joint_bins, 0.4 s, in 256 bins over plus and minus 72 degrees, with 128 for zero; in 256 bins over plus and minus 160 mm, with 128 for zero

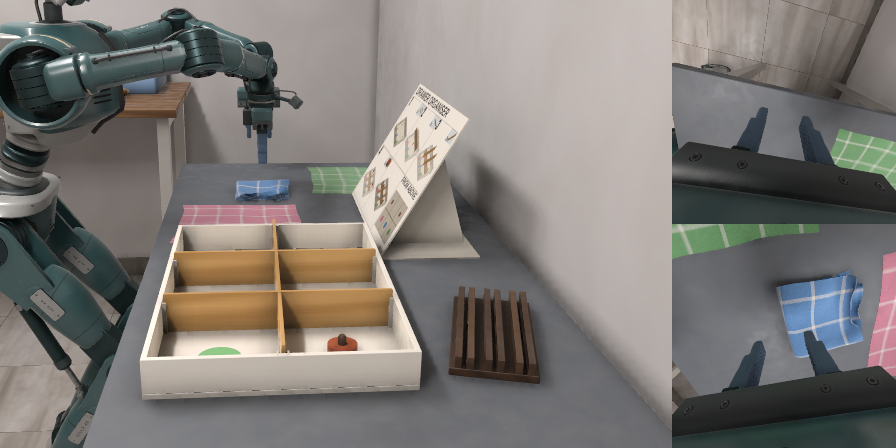R joints 102 -3 -109 71 -73 78 68, 474 65 875, 0 -4 -100, 3 -100 4, 52. L joints 108 53 -113 101 -81 80 -45, 466 275 886, 0 1 -100, 100 1 0, 43. Torso joints 315. Base. Camera 479 -1769 1321, 9 94 -32, 100 -9 2

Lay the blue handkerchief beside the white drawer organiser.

122 134 122 137 121 118 133 120 128 128 128 128 128 128 128 99 128 128 128 128
